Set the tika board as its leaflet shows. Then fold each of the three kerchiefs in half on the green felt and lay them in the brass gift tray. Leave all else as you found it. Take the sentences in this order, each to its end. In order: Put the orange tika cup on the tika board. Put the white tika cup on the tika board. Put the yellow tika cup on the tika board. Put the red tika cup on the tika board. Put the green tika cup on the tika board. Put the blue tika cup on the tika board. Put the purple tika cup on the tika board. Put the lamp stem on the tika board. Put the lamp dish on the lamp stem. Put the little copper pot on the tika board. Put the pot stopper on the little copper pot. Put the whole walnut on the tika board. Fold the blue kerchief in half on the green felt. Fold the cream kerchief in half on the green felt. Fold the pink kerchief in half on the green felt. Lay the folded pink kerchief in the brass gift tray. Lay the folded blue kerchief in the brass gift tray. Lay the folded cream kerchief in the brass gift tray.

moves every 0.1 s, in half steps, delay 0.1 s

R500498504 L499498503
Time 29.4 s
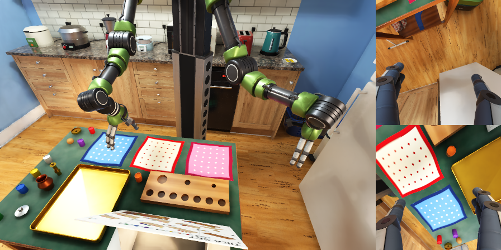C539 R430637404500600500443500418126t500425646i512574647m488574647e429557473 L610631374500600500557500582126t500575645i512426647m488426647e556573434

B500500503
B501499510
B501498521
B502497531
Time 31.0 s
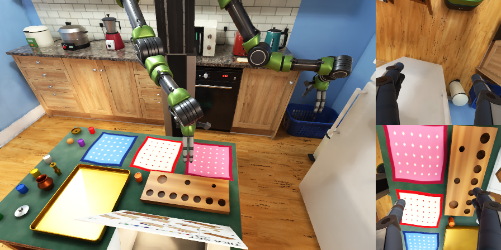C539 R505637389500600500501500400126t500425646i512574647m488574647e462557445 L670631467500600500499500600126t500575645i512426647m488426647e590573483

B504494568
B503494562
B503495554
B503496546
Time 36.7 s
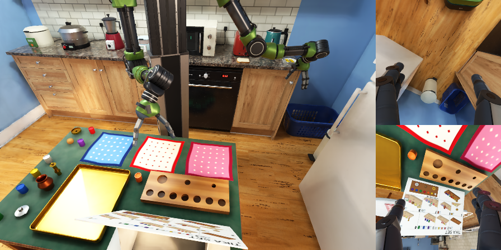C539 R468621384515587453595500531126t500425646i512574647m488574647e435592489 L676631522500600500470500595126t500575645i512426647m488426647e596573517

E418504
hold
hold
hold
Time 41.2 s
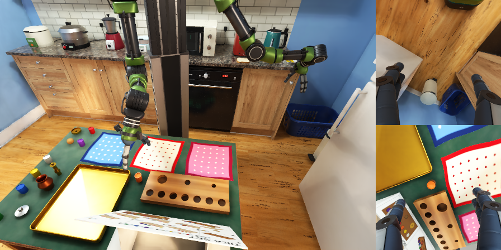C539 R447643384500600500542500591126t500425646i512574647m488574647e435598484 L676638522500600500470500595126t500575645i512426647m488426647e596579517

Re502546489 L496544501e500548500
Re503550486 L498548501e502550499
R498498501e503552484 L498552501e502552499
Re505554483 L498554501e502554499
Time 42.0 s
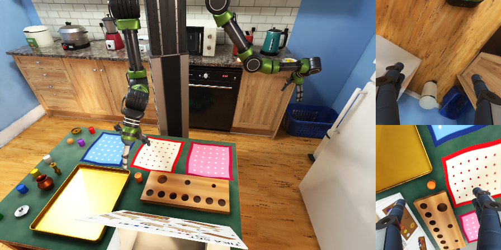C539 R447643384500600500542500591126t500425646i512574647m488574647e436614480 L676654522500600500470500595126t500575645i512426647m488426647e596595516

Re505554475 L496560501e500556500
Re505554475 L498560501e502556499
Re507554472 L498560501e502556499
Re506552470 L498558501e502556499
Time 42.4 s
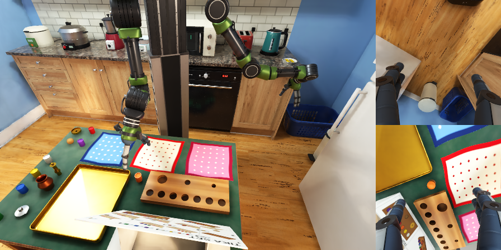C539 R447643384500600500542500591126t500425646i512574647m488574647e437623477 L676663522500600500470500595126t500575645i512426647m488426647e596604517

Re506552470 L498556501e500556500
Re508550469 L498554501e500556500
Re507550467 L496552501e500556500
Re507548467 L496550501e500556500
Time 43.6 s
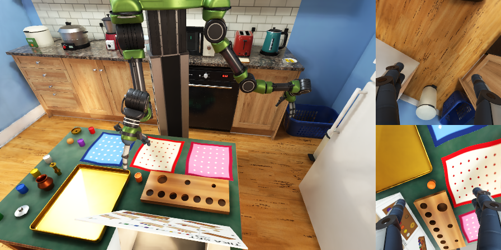C539 R447643384500600500542500591126t500425646i512574647m488574647e440644464 L676687522500600500470500595126t500575645i512426647m488426647e596628517

L498510501
hold
R498500501
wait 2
R498504501t500501500i500499500m500499500
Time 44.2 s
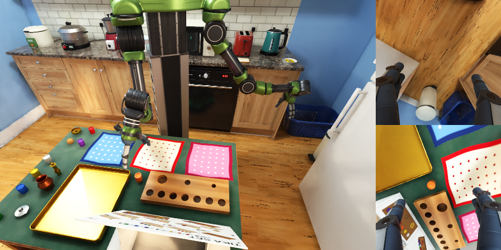C539 R447643384500600500542500591126t500425646i512574647m488574647e440645463 L676688522500600500470500595126t500575645i512426647m488426647e596631517

R497506499t500505502i500496501m500496501
R495510498500498500500t500503500i500497500m500497500
R494514496t500506502i500496501m500496501
R494518496500496500500t500514504i500489503m500489503
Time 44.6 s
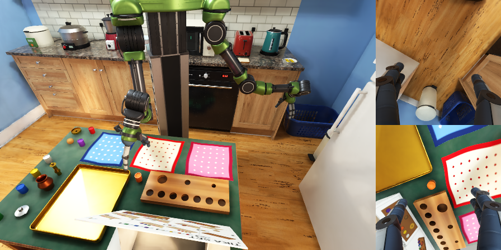C539 R446644384500600500542500591124t500429646i512570647m488570647e440646463 L676688522500600500470500595126t500575645i512426647m488426647e596631517

R496520495t500504499i500497499m500497499
R496522495t500504498
R493524494500498500500t500503497i500498498m500498498
R493524494500496500500t500500499i500500499m500500499
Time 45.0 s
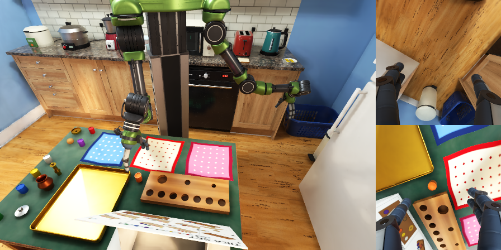C539 R446648383500600500540500592112t500437647i512565647m488565647e439646464 L676688522500600500470500595126t500575645i512426647m488426647e596631517

R493524494t500507501i500491501m500491501
R495522493t500503500i500494500m500494500
R495522493500498500500t500507499i500489500m500489500
R495522493500496500500t500504499i500499499m500499499
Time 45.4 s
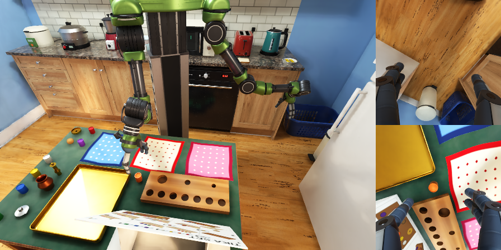C539 R446651381500600500539500592099t500442647i512558647m488558647e439646466 L676688522500600500470500595126t500575645i512426647m488426647e596631517

R493524494t500507500i500495500m500495500
R493524494t500501500i500498500m500498500
R493524494500496500500t500507500i500491500m500491500
R495524493t500510500i500489500m500489500
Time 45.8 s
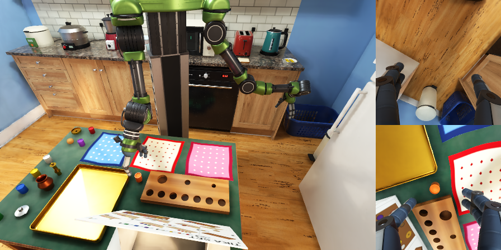C539 R445655380500600500537500593089t500447646i512553647m488553647e438647467 L676688522500600500470500595126t500575645i512426647m488426647e596631517

R495522493t500502500i500498500m500498500
R495522493499496498500t500512499i500491500m500491500
R496522495t500505500i500494500m500494500
R494520496t500502500i500498500m500498500
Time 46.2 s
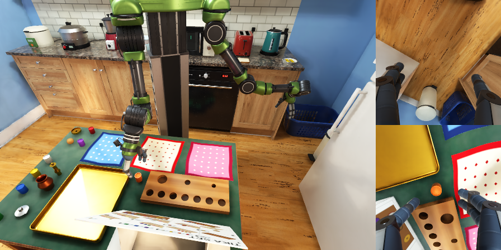C539 R445659379500600501535499594070t500457646i512544647m488544647e438647468 L676688522500600500470500595126t500575645i512426647m488426647e596631517

R494518496500498500500t500509499i500491499m500491499
R494514496t500503500i500497500m500497500
R497510497t500505500i500495500m500495500
R497506499t500505500i500496500m500496500
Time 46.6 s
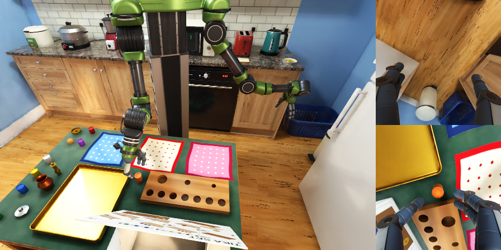C539 R444662378500600501534499594057t500463646i512538647m488538647e438647469 L676688522500600500470500595126t500575645i512426647m488426647e596631517

Rt500514497i500489498m500489498
Rt500503500i500497500m500497500
Rt500496500
Rt500493501i500503501m500503501
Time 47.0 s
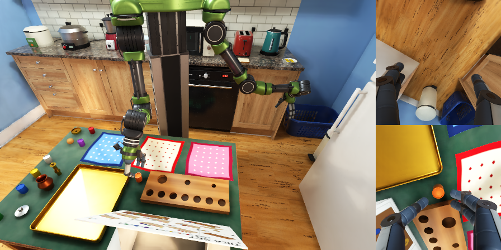C539 R444662378500600501534499594043t500471645i512531646m488531646e437647469 L676688522500600500470500595126t500575645i512426647m488426647e596631517

hold
Ri500501500m500501500
R498504501
R497510503
R497518503
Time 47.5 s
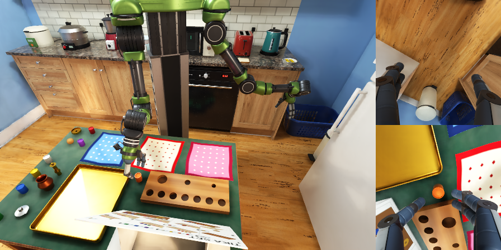C539 R444663378500600501534499594051t500465645i512533647m488533647e437647469 L676688522500600500470500595126t500575645i512426647m488426647e596631517

R497524503
R499530503
R499536503
R498536501
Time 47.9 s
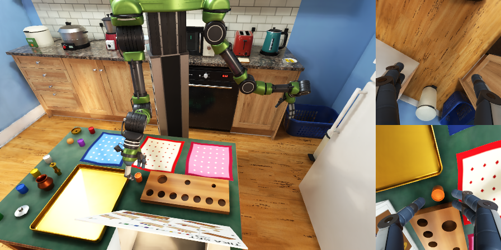C539 R444666378500600501534499594051t500465645i512534647m488534647e437648471 L676688522500600500470500595126t500575645i512426647m488426647e596631517

R498532501
R496524501
R497518503
hold
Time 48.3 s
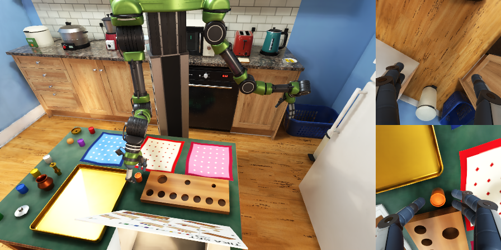C539 R444671378500600501534499594051t500465645i512534647m488534647e437648473 L676688522500600500470500595126t500575645i512426647m488426647e596631517

hold
R498502501
Rt500504500i500496500m500496500
R498500501t500505500i500495500m500495500
Ri500495500m500495500
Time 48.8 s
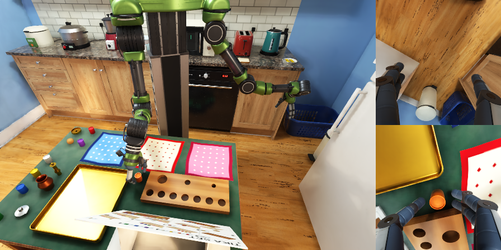C539 R444673378500600501534499594051t500465645i512534647m488534647e437648474 L676688522500600500470500595126t500575645i512426647m488426647e596631517

Rt500505500i500495500m500495500
Rt500505500i500495500m500495500
Rt500505500i500495500m500495500
Rt500505500i500495500m500495500
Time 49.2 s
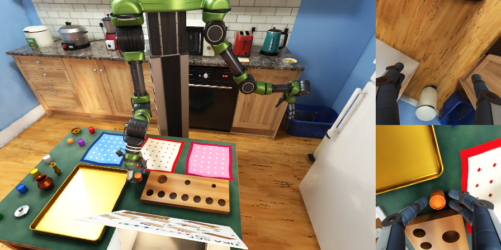C539 R444673378500600501534499594040t500471645i512528647m488528647e437648474 L676688522500600500470500595126t500575645i512426647m488426647e596631517

Rt500505500i500495500m500495500
Rt500505500i500495500m500495500
Rt500505500i500495500m500495500
Rt500505500i500495500m500495500
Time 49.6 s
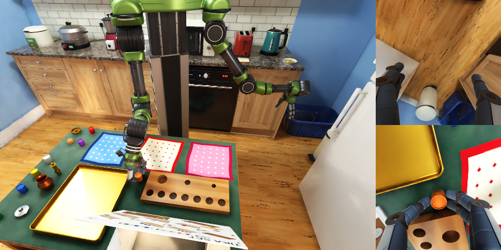C539 R444673378500600501534499594026t500478645i512521647m488521647e437648474 L676688522500600500470500595126t500575645i512426647m488426647e596631517

Rt500501500i500499500m500499500
Rt500507497i500495498m500494498
Rt500514494i500489496m500489496
Rt500519491i500485494m500485494
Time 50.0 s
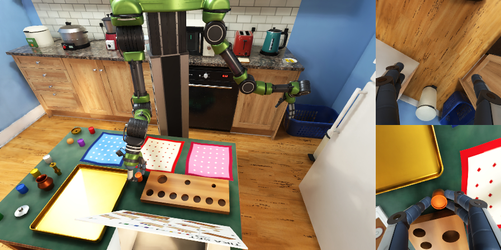C539 R444673378500600501534499594023t500479646i512519647m488520647e437648474 L676688522500600500470500595126t500575645i512426647m488426647e596631517

Rt500518492
Rt500517493i500485494m500484494
hold
hold
R498492501
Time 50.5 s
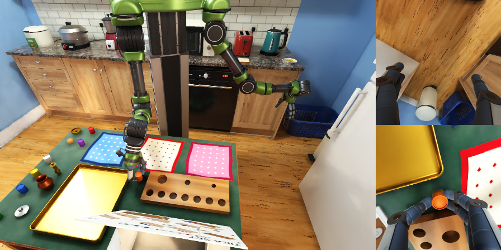C539 R444673378500600501534499594020t500482644i512519646m488519647e437648474 L676688522500600500470500595126t500575645i512426647m488426647e596631517

R498482501
R498470501
R498460501
R502456499500498500500
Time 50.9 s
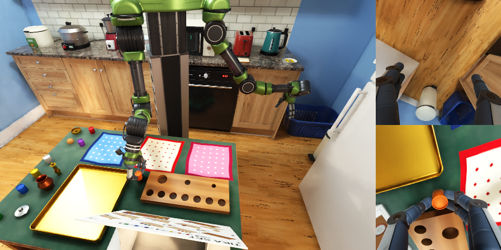C539 R444670378500600500534500594020t500482644i512519646m488519647e437648473 L676688522500600500470500595126t500575645i512426647m488426647e596631517

R513454495
R544456480500496500500
R576462463500496500500
R602472454500494500500
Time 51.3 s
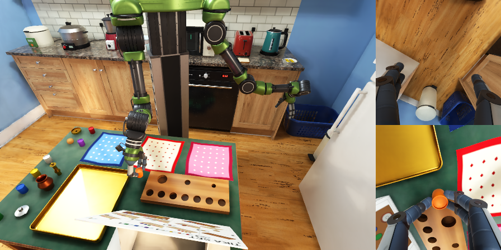C539 R448663376500600500533500594020t500482644i512519646m488519647e438647469 L676688522500600500470500595126t500575645i512426647m488426647e596631517

R615482447500492500500
R621490447499492498500
R623494446499490498500
R627498445499490498500
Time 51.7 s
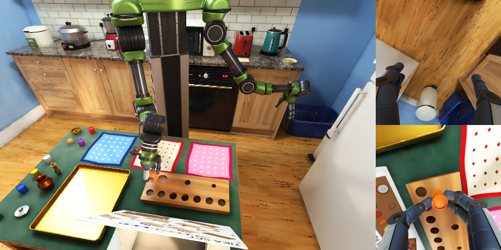C539 R466660368500600501529499596020t500482644i512519646m488519647e445644458 L676689522500600500470500595126t500575645i512426647m488426647e596631516

R627498445499490498500
R625500445499488498500
R620500449499488498500
R609500453498490501500t500516494
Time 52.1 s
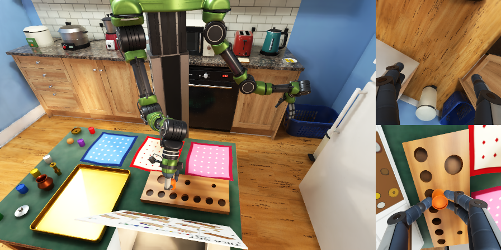C539 R487660359500600501523499597020t500482644i512519646m488519647e454638448 L676689522500600500470500595126t500575645i512426647m488426647e596631517

R598502459498492501500
R581504466497494499500
R565508474499494498500
R550512479
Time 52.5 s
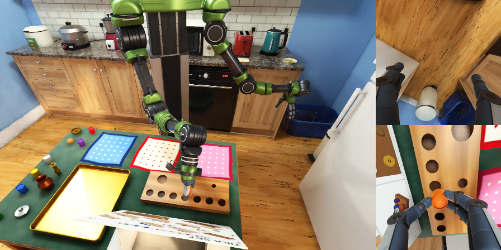C539 R502661352499600500519500598020t500481644i512519646m488519647e463631441 L676689522500600500470500595126t500575645i512426647m488426647e596631517

R535516485
R524514489499498498500
R513512495
R508506497
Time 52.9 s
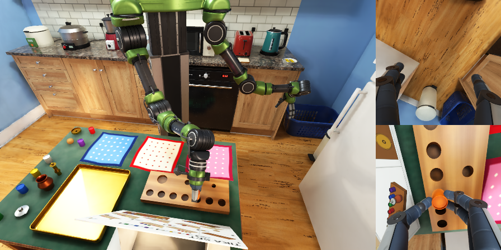C539 R508664349500600501518499598020t500481644i512519646m488519647e466627438 L676688522500600500470500595126t500575645i512426647m488426647e596631517

hold
hold
hold
R498502501506500498500
R497504499509500495500
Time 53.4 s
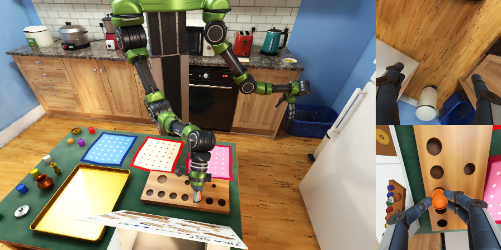C539 R509664349500600500517500599020t500481644i512519646m488519647e467627438 L676689522500600500470500595126t500575645i512426647m488426647e596631517

R497506499509500495500
R497508499
hold
R498504501
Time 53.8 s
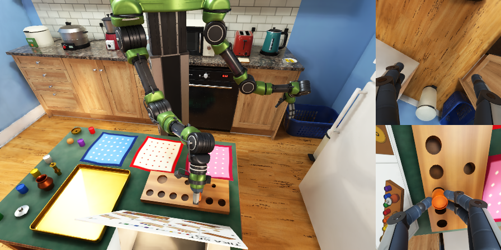C539 R509665349502600505517495598020t500481644i512519646m488519647e467625436 L676688522500600500470500595126t500575645i512426647m488426647e596631517

R496504501
hold
R496504501
R498504501
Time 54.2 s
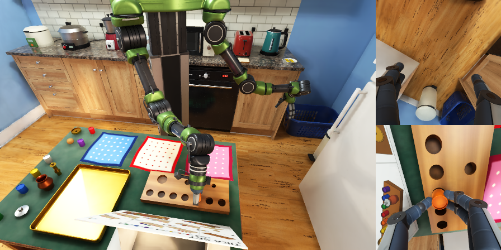C539 R509666349502600505517495598020t500481644i512519646m488519647e467626436 L676689522500600500470500595126t500575645i512426647m488426647e596631517

R499504503
R499504503
hold
Rt500515494i500485494m500483493
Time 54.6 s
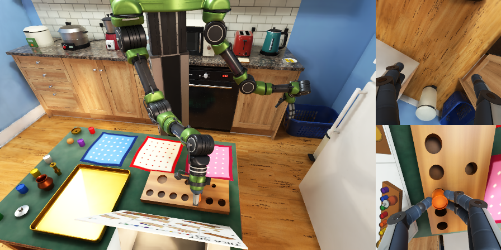C539 R509667349502600505517495598020t500481644i512519646m488519647e467626436 L676688522500600500470500595126t500575645i512426647m488426647e596631517

hold
hold
R498502501
R498504501
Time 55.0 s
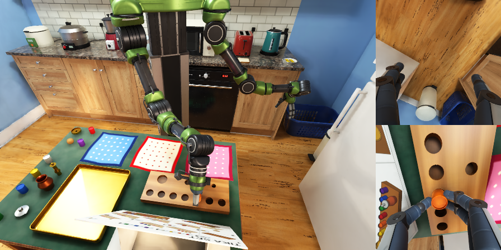C539 R509668349502600505517495598020t500481644i512518646m488518646e467626436 L676688522500600500470500595126t500575645i512426647m488426647e596631517

R498506501
R496508501
R496508501
R496508501
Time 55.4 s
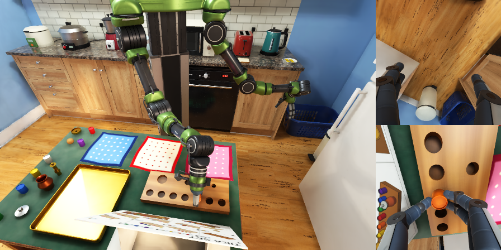C539 R509669349502600505517495598020t500481644i512518646m488518646e466626437 L676688522500600500470500595126t500575645i512426647m488426647e596631517

R498506501
R498504501
R498502501
R498502501
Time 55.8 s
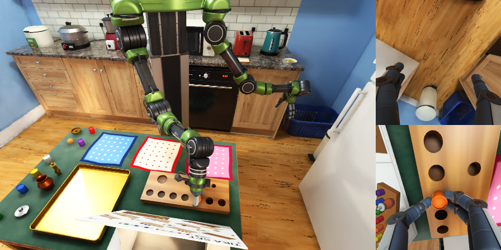C539 R509670349502600505517495598020t500481644i512518646m488518646e466626437 L676689522500600500470500595126t500575645i512426647m488426647e596631517

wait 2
R498502501
R498504501
R498506501
R496508501
R496510501
L498498501
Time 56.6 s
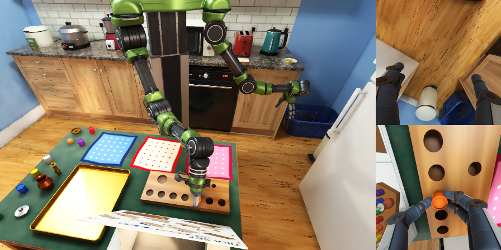C539 R509670349502600505517495598020t500481644i512518646m488518646e466626437 L676688522500600500470500595126t500575645i512426647m488426647e596631517

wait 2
R496504501
R496500501
R496496501
R498494501
hold
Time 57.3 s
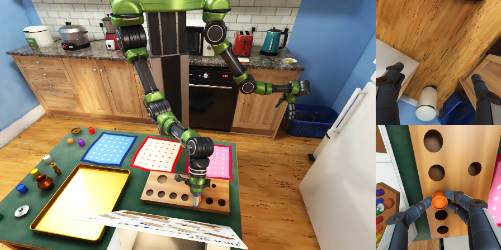C539 R509670349502600505517495598020t500481644i512518646m488519646e466626437 L676689522500600500470500595126t500575645i512426647m488426647e596631517

R498492501
hold
hold
hold
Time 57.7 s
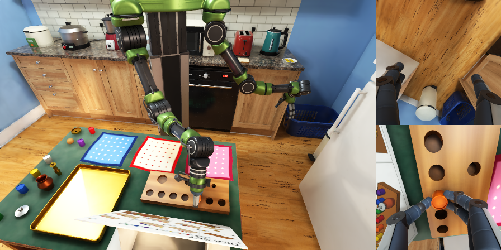C539 R509670349502600505517495598020t500481644i512518646m488518646e466626437 L676688522500600500470500595126t500575645i512426647m488426647e596631517

hold
R496502501t500519493i500483493m500481492
R496506501t500522491i500480492m500478491
R496510501t500523491i500479492
R498512501t500523490m500478490
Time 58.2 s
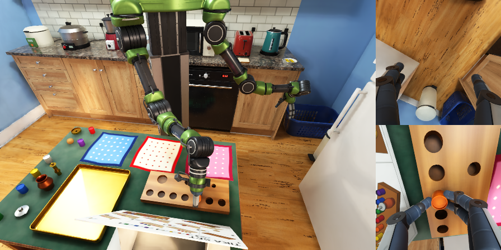C539 R509670349502600505517495598020t500481644i512518646m488518646e466626437 L676689522500600500470500595126t500575645i512426647m488426647e596631517

R498512501
R499516503
R498518501
R496520501
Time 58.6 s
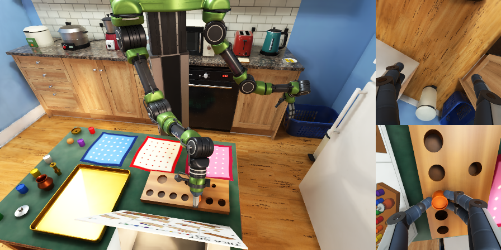C539 R509670349503600504517495598019t500482644i512518646m488518646e466626437 L676689522500600500470500595126t500575645i512426647m488426647e596631517

R496522501
R497524503
R497526503t500524488i500480492m500479492
hold
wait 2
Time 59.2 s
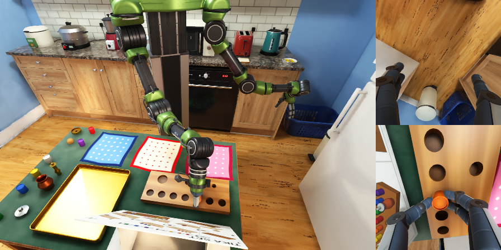C539 R510671348503600504517496598019t500483643i512519645m488519645e466626436 L676689522500600500470500595126t500575645i512426647m488426647e596631516

hold
hold
hold
hold
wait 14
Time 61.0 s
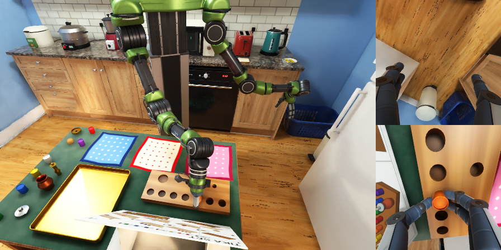C539 R510671348503600504517495598019t500483643i512519645m488519646e466626436 L676688522500600500470500595126t500575645i512426647m488426647e596631516

hold
hold
hold
hold
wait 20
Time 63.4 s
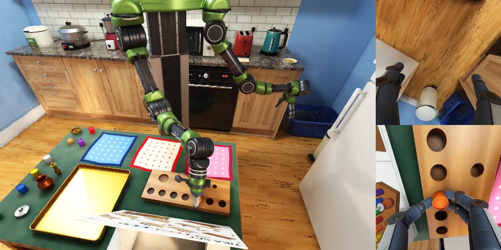C539 R510671348503600504517495598019t500483643i512519645m488519646e466626436 L676688522500600500470500595126t500575645i512426647m488426647e596631516

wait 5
R495518504
R495512504
R495506504
R495502504
R495498504
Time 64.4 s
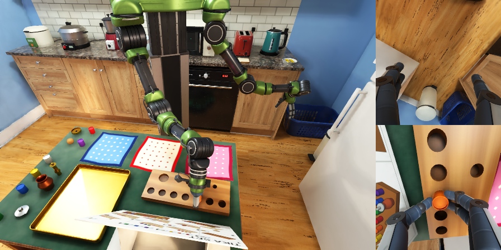C539 R510671348503600505517495598019t500483643i512519645m488519646e466626436 L676689522500600500470500595126t500575645i512426647m488426647e596631516

R495494504
R497492503
R497490503
hold
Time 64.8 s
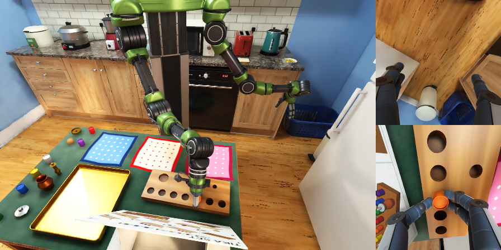C539 R509670349502600505517495598019t500483643i512519646m488520646e466626437 L676688522500600500470500595126t500575645i512426647m488426647e596631517

hold
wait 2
R498502501
R498504501
R498506501
